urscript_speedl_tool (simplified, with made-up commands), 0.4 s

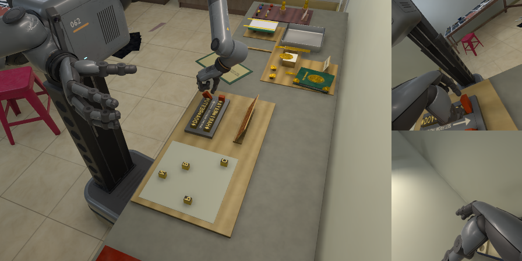R -150 327 420, 99 12 -11, -11 -4 -99, 96, tips 17 -13 122, 29 106 123, 6 107 125, -18 107 121. L 12 770 952, 0 100 0, 99 0 -12, 12, tips 14 -27 123, 25 -68 125, 6 -44 69, -13 -41 62. Camera 849, -3 73 69, 100 5 0

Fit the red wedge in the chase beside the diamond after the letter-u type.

right: speedl(in_tool([0.000, -0.001, 0.000, 0.00, 0.00, 0.00]), a=5)
right: rq_move(0)
right: set_thumb([0.000, 0.000, 0.000])
right: set_index([0.000, 0.000, 0.000])
right: set_middle([0.000, 0.000, 0.000])
right: set_ring([0.000, 0.000, 0.000])
left: speedl(in_tool([0.001, 0.000, -0.004, 0.00, 0.00, 0.00]), a=5)
left: rq_move(232)
left: set_thumb([0.005, -0.005, 0.001])
left: set_index([-0.002, 0.009, 0.000])
left: set_middle([0.000, 0.000, 0.008])
left: set_ring([0.000, 0.002, 0.007])
